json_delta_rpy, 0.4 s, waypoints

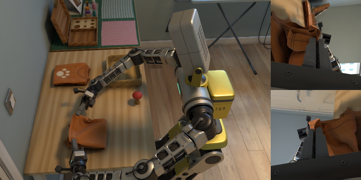R 606 -56 104, 42 90 -5, 28 -18 -94, 3. L 614 120 110, 22 -98 -3, -31 -10 95, 3. Base. Camera 381 918 1271, -5 -69 -72, -100 7 0

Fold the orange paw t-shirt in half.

{"right": {"position": {"x": 4.1, "y": 1.8, "z": -10.0}, "rotation": {"roll": -0.4, "pitch": 4.5, "yaw": -0.9}, "grip": 0.04}, "left": {"position": {"x": 1.8, "y": 0.3, "z": -2.1}, "rotation": {"roll": 0.3, "pitch": 3.1, "yaw": 0.9}, "grip": 0.05}}
